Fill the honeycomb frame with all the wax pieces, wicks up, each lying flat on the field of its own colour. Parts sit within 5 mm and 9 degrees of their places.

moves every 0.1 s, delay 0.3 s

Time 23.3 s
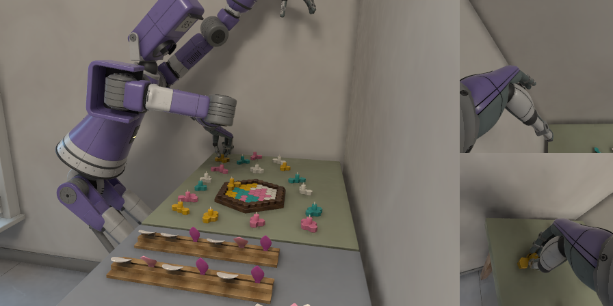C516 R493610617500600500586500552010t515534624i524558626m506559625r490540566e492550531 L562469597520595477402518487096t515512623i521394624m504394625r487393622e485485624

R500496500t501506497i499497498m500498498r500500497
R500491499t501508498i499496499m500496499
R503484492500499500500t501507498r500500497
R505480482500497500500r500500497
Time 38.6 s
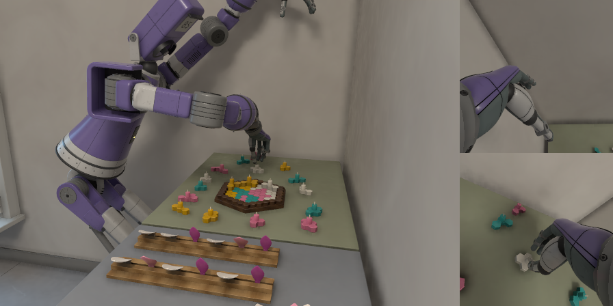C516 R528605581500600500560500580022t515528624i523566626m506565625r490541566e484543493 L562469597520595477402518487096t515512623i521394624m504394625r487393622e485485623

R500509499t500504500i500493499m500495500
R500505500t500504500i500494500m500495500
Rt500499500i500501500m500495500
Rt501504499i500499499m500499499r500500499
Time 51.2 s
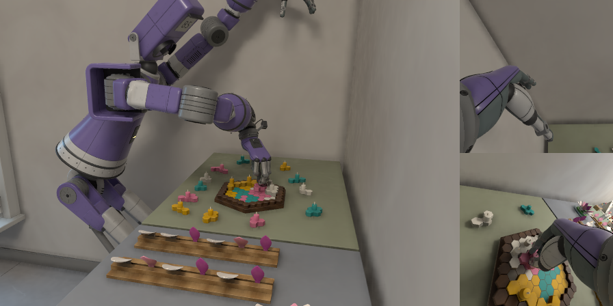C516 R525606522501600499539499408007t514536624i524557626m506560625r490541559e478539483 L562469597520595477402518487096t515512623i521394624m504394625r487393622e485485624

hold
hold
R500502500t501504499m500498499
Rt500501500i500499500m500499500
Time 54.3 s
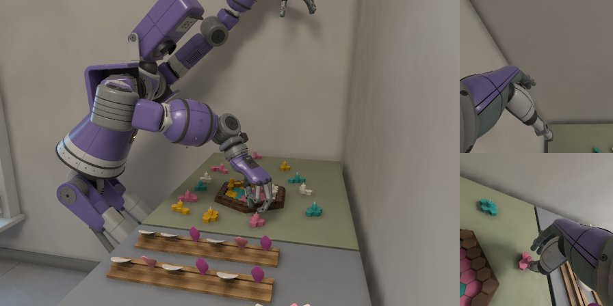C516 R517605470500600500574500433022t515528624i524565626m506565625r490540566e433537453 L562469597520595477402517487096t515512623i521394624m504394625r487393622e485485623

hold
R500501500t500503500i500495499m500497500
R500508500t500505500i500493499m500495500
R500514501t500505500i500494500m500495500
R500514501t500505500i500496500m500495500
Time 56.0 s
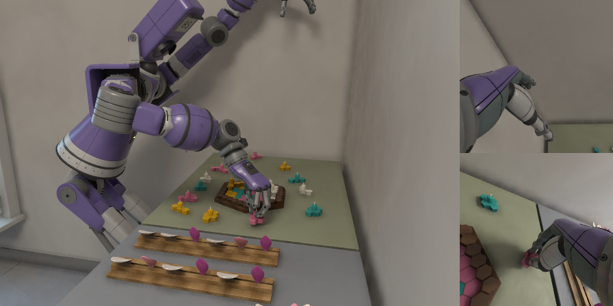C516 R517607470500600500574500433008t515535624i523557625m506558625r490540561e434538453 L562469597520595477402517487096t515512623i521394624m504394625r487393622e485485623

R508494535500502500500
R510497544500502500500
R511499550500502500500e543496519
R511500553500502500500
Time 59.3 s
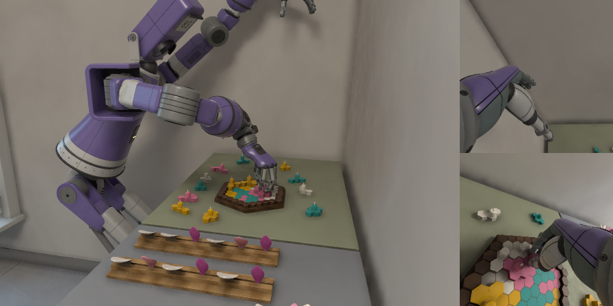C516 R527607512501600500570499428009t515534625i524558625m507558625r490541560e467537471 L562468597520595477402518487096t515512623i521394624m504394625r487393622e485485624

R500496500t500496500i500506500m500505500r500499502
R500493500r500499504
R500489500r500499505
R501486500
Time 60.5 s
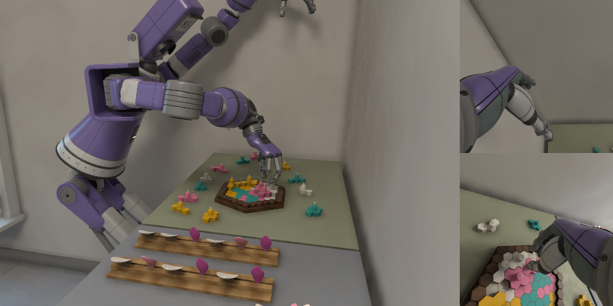C516 R534599515500600500563500422021t515529625i524565625m507565625r490540566e473534476 L562469597520595477402518487096t515512623i521394624m504394625r487393622e485485624

R545504519500518500500
R536507516499515499500
R524512511499510499500
R515514506500506499500
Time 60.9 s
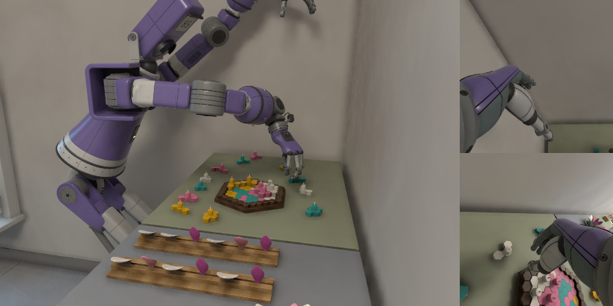C516 R554599523499600501540501408021t515529625i524565625m507565625r490540566e487537498 L562469598520595477402517487096t515512623i521394624m504394625r487393622e486485624

R508511502
R503507500
hold
hold
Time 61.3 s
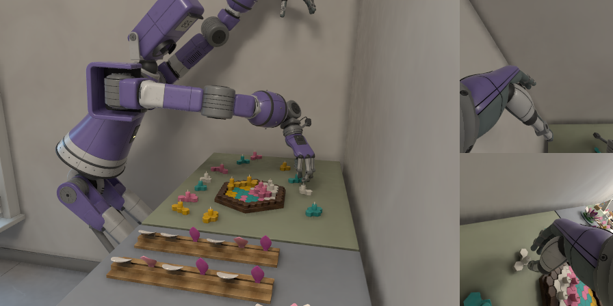C516 R561604527499600501530501405021t515529625i524565625m507565625r490540566e491541511 L562469598520595477402518487096t515512623i521394624m504394625r487393622e485485624

hold
R500507500t500504500i500497500m500497500
R500514500499500500500t500506500i500495500m500495500
R500515500t500506500i500495500m500495500
R500510500t500506500i500494500m500495500
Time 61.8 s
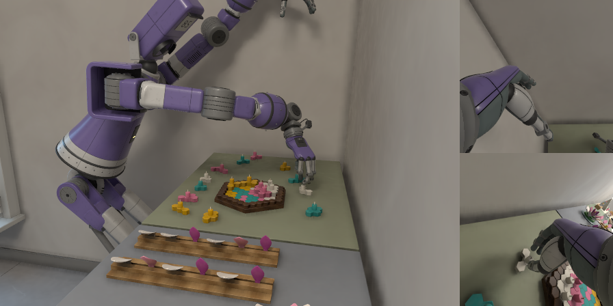C516 R561605527500600501530501405021t515529625i524565625m507565625r490540566e491542511 L562469597520595477402518487096t515512623i521394624m504394625r487393622e485485624

R500505500t500505500i500494500m500495500
Rt500501500i500499500m500499500
Rt501506498i499498499m500498499r500500499
Rt501507497r500500497
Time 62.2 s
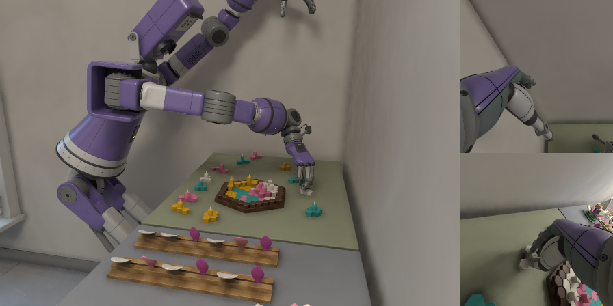C516 R561610526500600500530500405009t515535625i524559626m507559626r490540566e491545512 L562469598520595477402517487096t515512623i521394624m504394625r487393622e485485624

R500497500t501508498i499496499m499496499e501494499
R500492500500499500500i500495499r500500497
R497485500500494499500r500500497
R492481501500488500500
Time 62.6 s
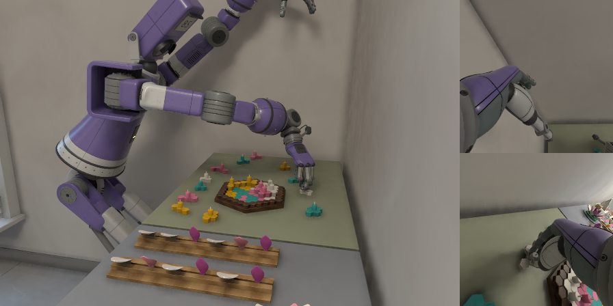C516 R561610527500600500530500405008t515536624i524559626m506559626r490540563e491544512 L562469598520595477402517487096t515512623i521394624m504394625r487393622e485485624

R487478500500480500500
R483477500500473500500r500501499
R478479500500466500500
R475484501500462501500e476483455
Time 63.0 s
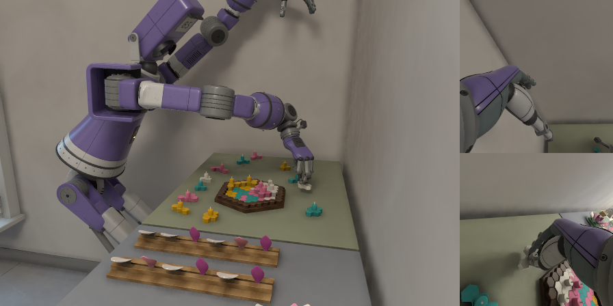C516 R559603527500600499546499411007t515536625i525558626m506558626r490540560e489539503 L562469598520595477402518487096t515512623i521394624m504394625r487393622e485485623

R474489501500460501500e472486456
R474493502501459501500r499501499e470492459
R473497501501458501500e467497460
R474499501500458501500e468498466
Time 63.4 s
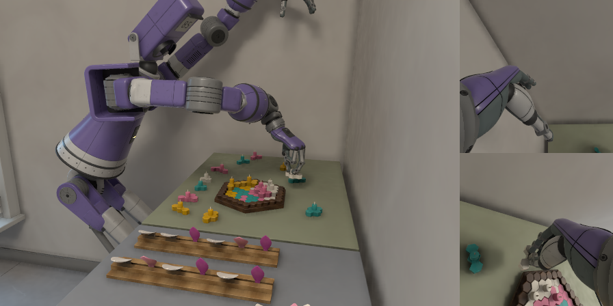C516 R550596527501600499580499440007t515536625i525558626m506558626r490541560e482533488 L562468597520595477402518487096t515512623i521394624m504394625r487393622e485485624

R473500501500457501500e468499470
R474500502501458500500e469499474
R475500501501460500500 Le499499498
R477501501501463501500
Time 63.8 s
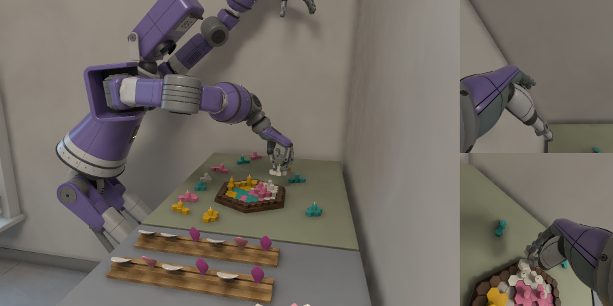C516 R539595528500600499600500497007t515536625i525558626m506558626r489542559e469531473 L562468597520595477402518487096t515512623i521394624m504394625r487393622e485485624

R481503501500468501500
R485506501500474500500
R490511501501482501500
R494513500501489501500
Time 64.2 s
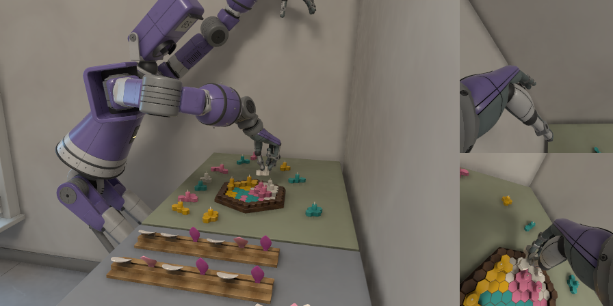C516 R528595529501600499584500555007t515536625i525558626m506558626r489542559e456531463 L562468597520595477402518487096t515512623i521394624m504394625r487393622e485485624

R497513499
R499512499e503501502
R500509500
R501505501
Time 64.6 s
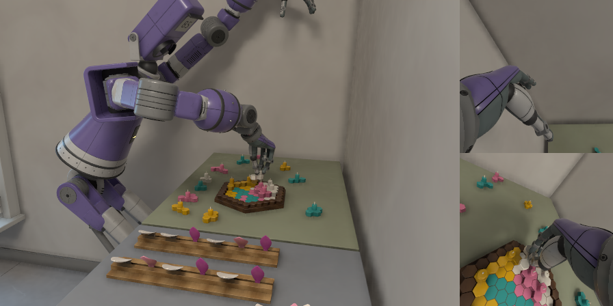C516 R525600529500600500572500569007t515536625i525558626m506558626r489542559e455533462 L562469597520595477402518487096t515512623i521394624m504394625r487393622e485485624

hold
hold
hold
R499500499500500499500
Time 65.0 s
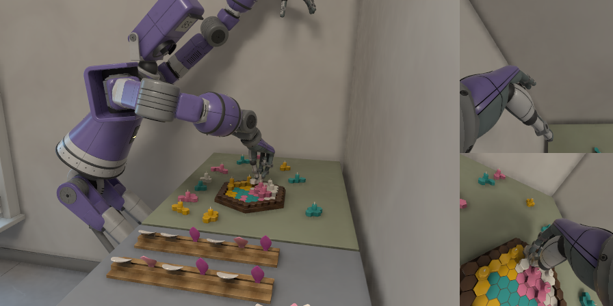C516 R525603529500600500572500569007t515536625i525558626m506558626r489542559e456533463 L562469598520595477402518487096t515512623i521394624m504394625r487393622e485485624

R499501498501500499500
R499503498502501499500
R500504499
R500505500
R501505500
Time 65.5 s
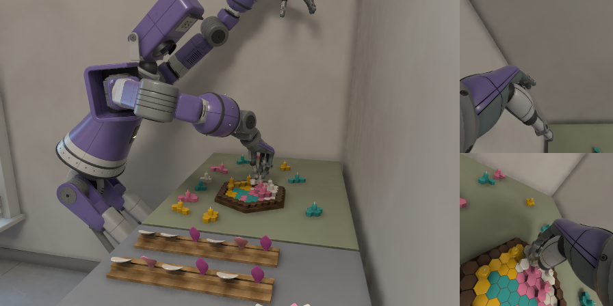C516 R524603528501600501572499569007t515536625i525558626m506558626r489542559e455534462 L562469597520595477402518487096t515512623i521394624m504394625r487393622e485485624

R501506500500499500500
R500506500
R500505500
R500504500
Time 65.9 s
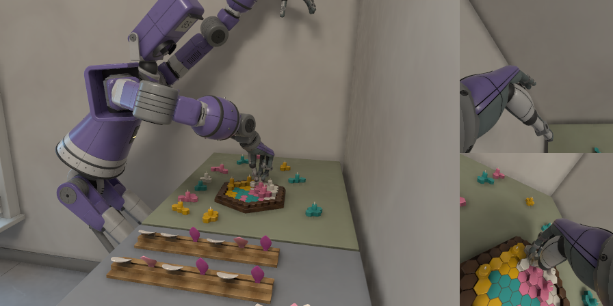C516 R525605528501600502573498568007t515536625i525558626m506558626r489542559e455535462 L562469598520595477402518487096t515512623i521394624m504394625r487393622e485485624

hold
hold
R500501500t500506498
R500502500t500502499i499498499m500499499
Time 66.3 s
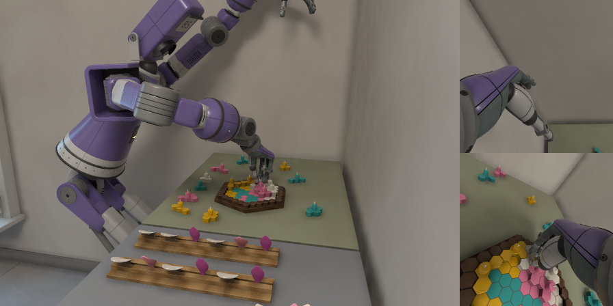C516 R525607528501600502572498569007t515536625i525558626m506557626r489542559e455536462 L562469597520595477402518487096t515512623i521394624m504394625r487393622e485485624

Rt500499500i500501500m500501500
Rt500499500
Rt500499500i500502500m500502500
R500500500t500498500i500503500m500503500
R500497500t500496500i500505500m500505500
R500493500t500494500i500506500m500506500r500499503
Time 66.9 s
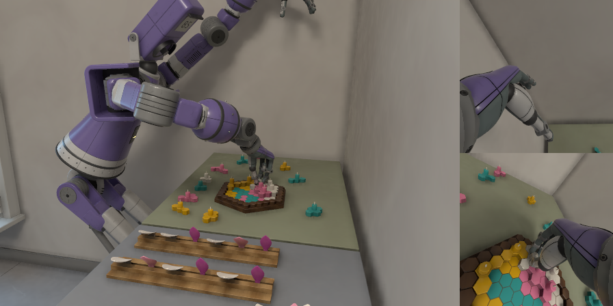C516 R525607528501600502572498569010t515534625i525559626m506558626r489542559e455536462 L562469597520595477402518487096t515512623i521394624m504394625r487393622e485485624

R500488500r500499505
R500485500i499502500r500499505
R500486500499500500500r501499504
R500488502i500499500
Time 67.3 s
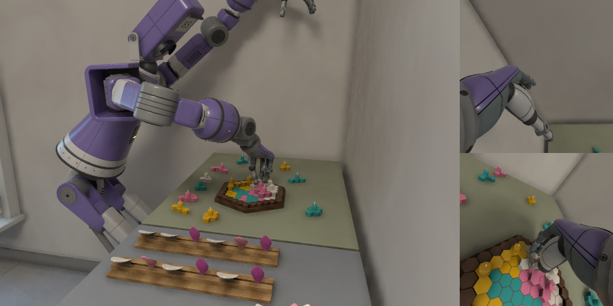C516 R524606528501600502572498569020t515529625i524565626m506564626r489541560e455535462 L562469597520595477402517487096t515512623i521394624m504394625r487393622e485485624

R501491510499501501500
R501494520m501500500r500500501
R502497532499502500500e521494514
R502499541499503500500t500501500e528495521
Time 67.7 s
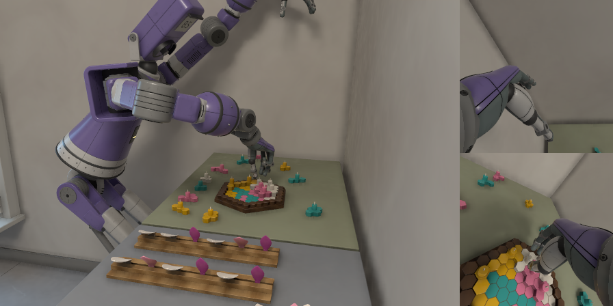C516 R525600529501600501573498569023t515528625i524566626m506566626r490540565e455533462 L562469597520595477402518487096t515512623i521394624m504394625r487393622e485485624

R502500551500504500500e534498528
R501501558500504500500e537501534
R501500559500505500500e536503537
R502499560500505500500e535504542
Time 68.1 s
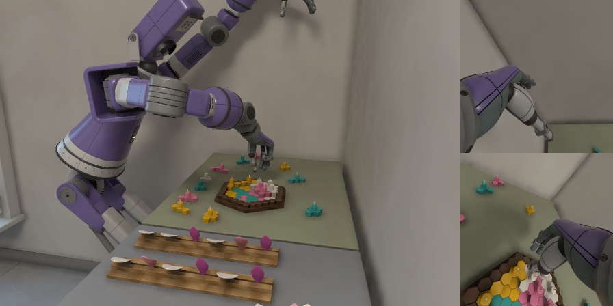C516 R525599543500600500575500566022t515528625i524565626m507565626r490540566e466531470 L562468597520595477402518487096t515512623i521394624m504394625r487393622e485485624

R502500560500505500500e533505546
R502500560501505500500e530505550
R502501560501505500500e526506552
R502500559500504499500e522506554
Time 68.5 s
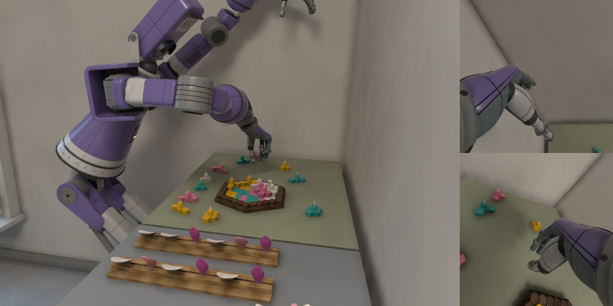C516 R526599568500600499579501561022t515529625i524565626m507565626r490540566e482533488 L562468597520595477402518487096t515512623i521394624m504394625r487393622e485485624

R502499559500504499500e518505557
R502501559500504499500e513505557
R502500560501505500500e508505558
R502500556501505500500e503512554
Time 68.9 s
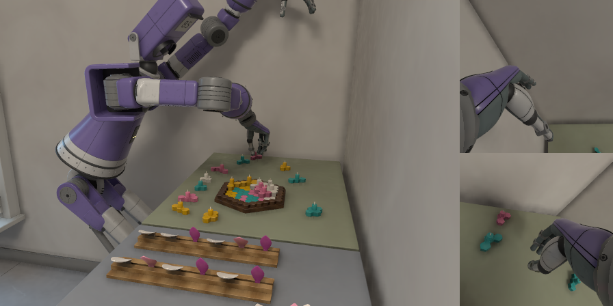C516 R527599590500600499583500556021t515529625i524565626m507565626r490540566e490534504 L562468597520595477402518487096t515512623i521394624m504394625r487393622e485485624

R501504548500504499500e499523547
R500509539500503499500e496530539
R501512526e494530525
R501513516e494525516
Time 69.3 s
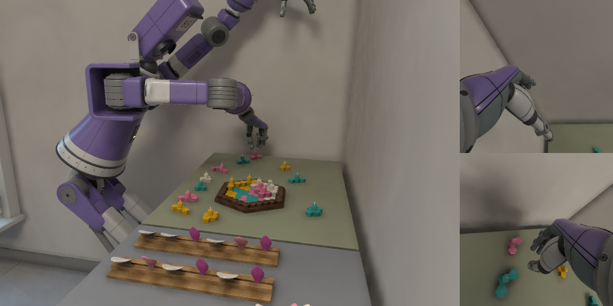C516 R529599617499600500587501550021t515529625i524565626m507565626r490540566e494540533 L562469598520595477402517487096t515512623i521394624m504394625r487393622e485485624

R501511507e496515507
R501507502
hold
R500501499
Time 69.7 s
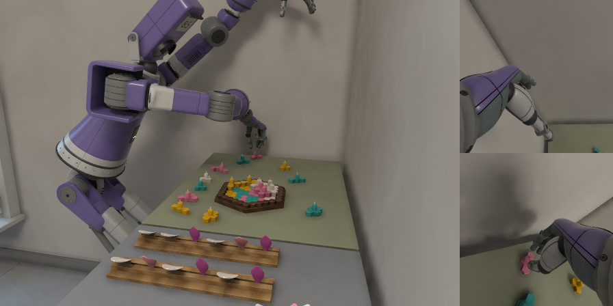C516 R529604627500600500588500548021t515529625i524565626m507565626r490540566e491550541 L562468597520595477402518487096t515512623i521394624m504394625r487393622e485485624

R500501499500501500500
hold
hold
R500507501t500504500i500495500m500497500
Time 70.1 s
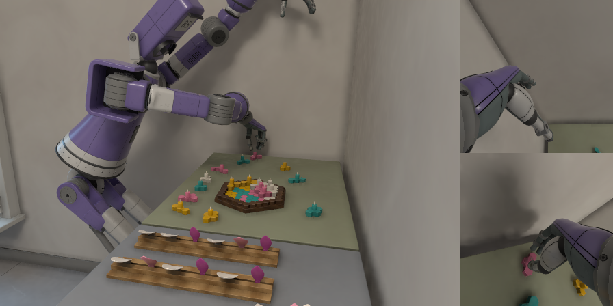C516 R529605627500600500588500548021t515529625i524565626m507565626r490540566e491551541 L562469597520595477402517487096t515512623i521394624m504394625r487393622e485485624

R500514501t500507500i500493500m500494500e497513501
R500514500i499493500e496517500
R500509499t500506499i499493499m500494499e497514499
R500505499i500493499m500494499
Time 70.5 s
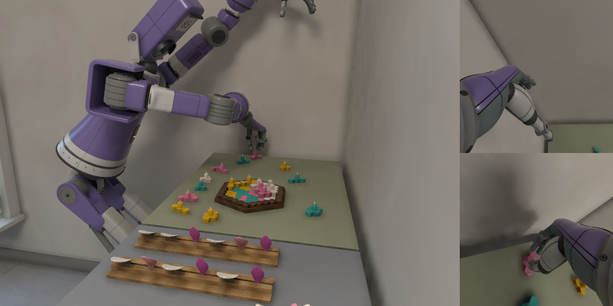C516 R529606627500600500588500547020t515529625i524564626m507565626r490540566e491551542 L562469597520595477402518487096t515512623i521394624m504394625r487393622e485485624

Ri500497499m500499500
Rt501508498i499496499m499498499r500500498
R500501500r500500497
R500497500r500500497
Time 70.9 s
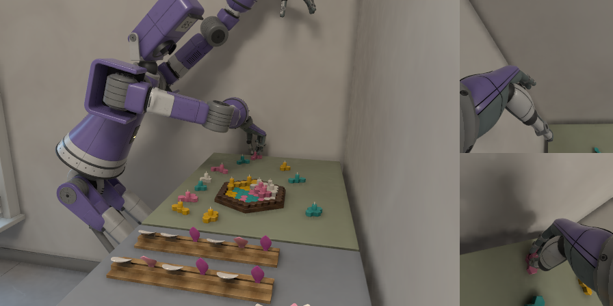C516 R529610627500600500588500547008t515535625i524557626m507558625r490540566e490557542 L562468597520595477402518487096t515512623i521394624m504394625r487393622e485485623

R500493499500499500500t501507498i499496498r500500497
R499486492500496500500
R498481482500494500500r500500497
R498478470500490500500
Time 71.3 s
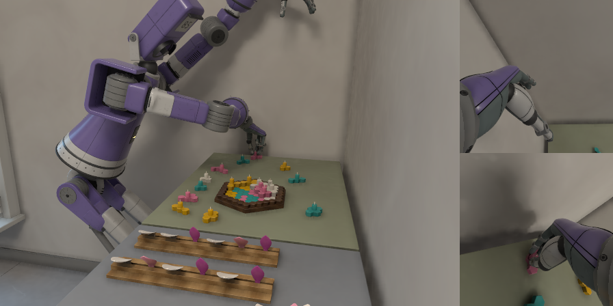C516 R529609627500600500588500548007t515536625i524557626m506559625r490540563e490556541 L562469597520595477402518487096t515512623i521394624m504394625r487393622e485485623

R496477460500486501500
R496478450500483501500t501506498r500501499e500486441
R494483443500480501500e494486436
R494488439500479500500e488489435
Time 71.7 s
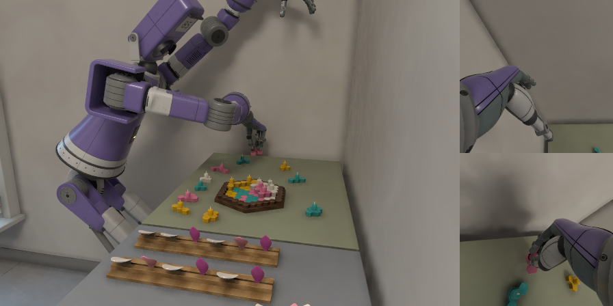C516 R528600616501600500580500559007t515536625i524557626m506559625r490540560e492552527 L562469598520595477402518487096t515512623i521394624m504394625r487393622e485485623

R494493438500479501500
R494497439500479501500
R495499438500478501500
R495500438500478501500
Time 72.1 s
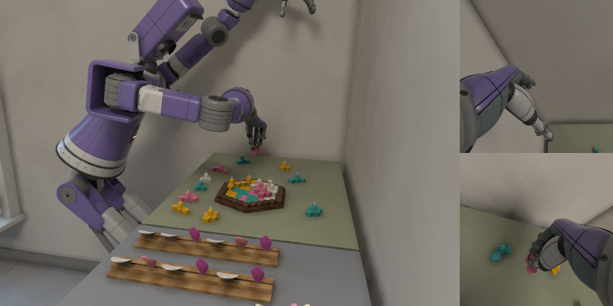C516 R525595595501600500563499578007t515536624i524557626m506559625r490541559e489548507 L562469597520595477402517487096t515512623i521394624m504394625r487393622e485485624

R494501439500479501500
R494501439499479500500e473499466
R495501438499478500500e474498471
R495500439500479501500e477499477
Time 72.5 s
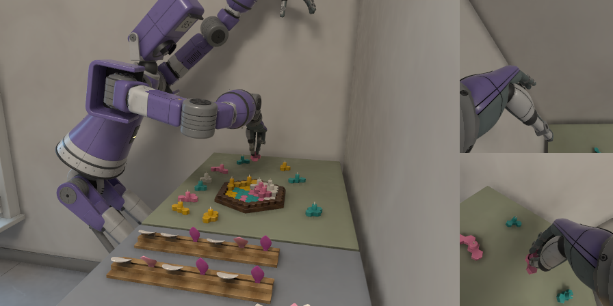C516 R522595566500600500533500594007t515536624i524557626m506559625r490541559e475548481 L562469597520595477402518487096t515512623i521394624m504394625r487393622e485485624

R494501439500479501500e479500481
R495501440500479501500e483499485
R495500444500480501500
R496500453499484501500
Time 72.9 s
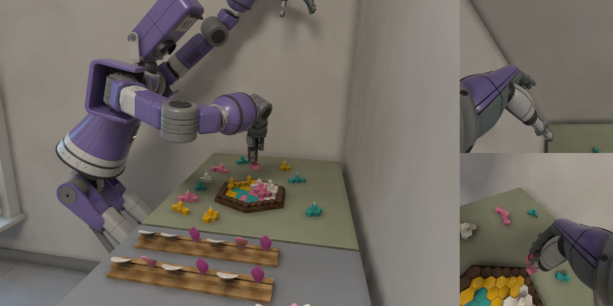C516 R520595541501600500503500600007t515536624i524557626m506559625r490541559e465548470 L562469597520595477402517487096t515512623i521394624m504394625r487393622e485485624

R497501463499487501500
R498504475499491501500
R498507484499494500500
R499510493
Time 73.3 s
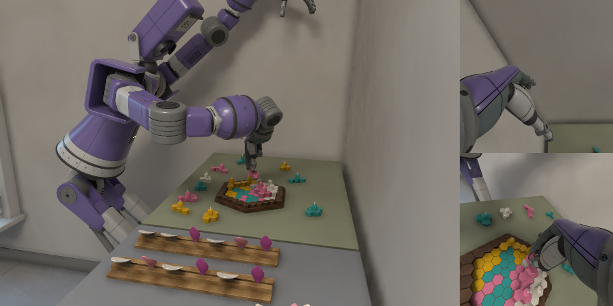C516 R518595521500600500479500598007t515536624i524557626m506559625r490541559e460547467 L562468597520595477402518487096t515512623i521394624m504394625r487393622e485485624

R500513498
R500514500
R500512500
R500508500
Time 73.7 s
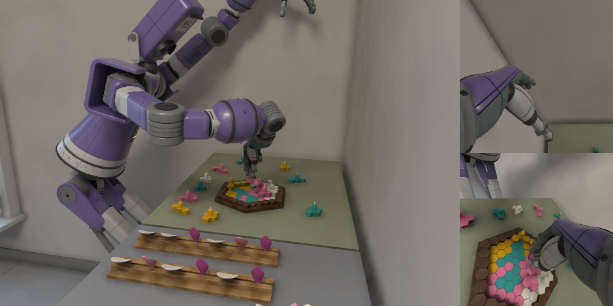C516 R517599517500600500474500597007t515536624i524557626m506559625r490541559e460549466 L562469597520595477402518487096t515512623i521394624m504394625r487393622e485485624

R500505500
hold
hold
R500500500
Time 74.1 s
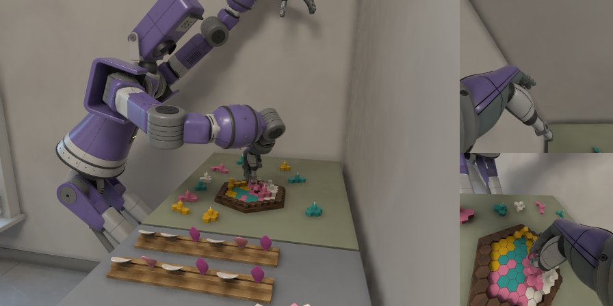C516 R517602517500600500474500597007t515536624i524557626m506559625r490541559e460550467 L562469597520595477402518487096t515512623i521394624m504394625r487393622e485485624

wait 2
R500501500501499499500
R500502499502497498500
R500503499
R500505499
R500506500
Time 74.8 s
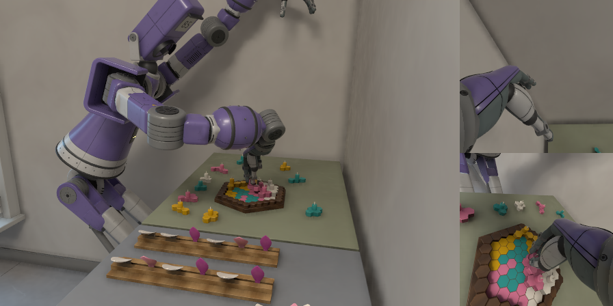C516 R517603517502600501472500596007t515536624i524557626m506559625r490541559e460551467 L562469597520595477402518487096t515512623i521394624m504394625r487393622e485485624

R500506500
R501505500
R501505500
R501504500
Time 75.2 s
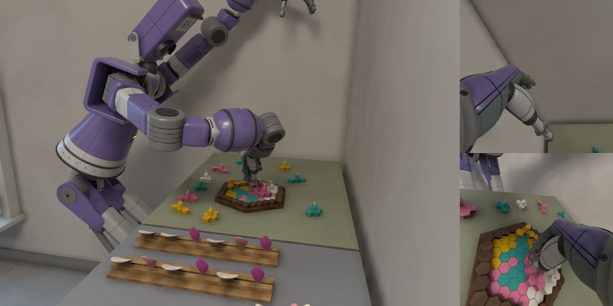C516 R517605516502600501471499596007t515536624i524557626m506559625r490541559e459552467 L562469597520595477402518487096t515512623i521394624m504394625r487393622e485485624

R501503500
hold
hold
R500501500t500505499
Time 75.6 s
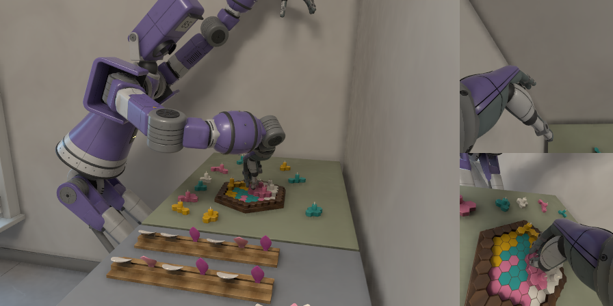C516 R518607516502600501472499596007t515536624i524557626m506559625r490541559e460553467 L562469597520595477402518487096t515512623i521394624m504394625r487393622e485485624

Rt500502500i500499500m500499500e500497499
Rt500499500i500501500m500501500
R500501500
Rt500498500i500502500m500502500
Rt500498500i500503500m500503500
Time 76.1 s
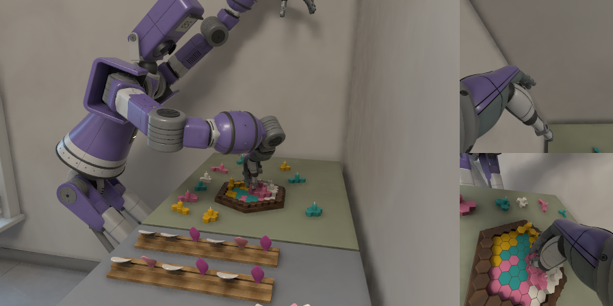C516 R518607516502600501472499596008t514535625i524557626m506559625r490541559e460552467 L562469598520595477402517487096t515512623i521394624m504394625r487393622e485485623

R500497500t500496500i500505500m500505500
R500493500t501495500i500506500r500499503
R500489500r500499505
R500486500r500499505
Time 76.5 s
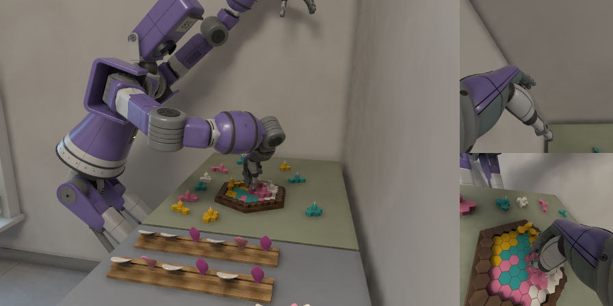C516 R518607516502600501472499596015t514532625i524561626m506563625r490541559e460552467 L562469597520595477402518487096t515512623i521394624m504394625r487393622e485485623

R500485500500500501500r500500504
R499487501i499500500
R492492504499499501500
R484494507499497501500
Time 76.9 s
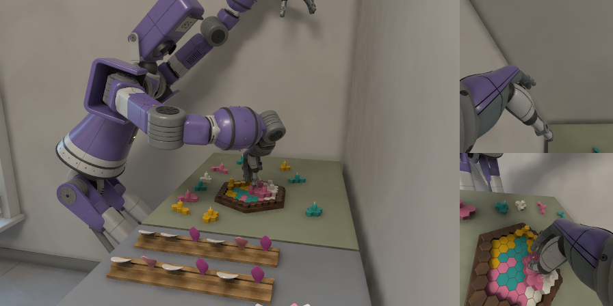C516 R518601516502600501472499596022t515528625i524565626m506565625r490540565e460550467 L562469597520595477402518487096t515512623i521394624m504394625r487393622e485485623

R473497511499495501500
R464499514500493501500e487497491
R456500518500491501500e483496489
R451500520500490501500
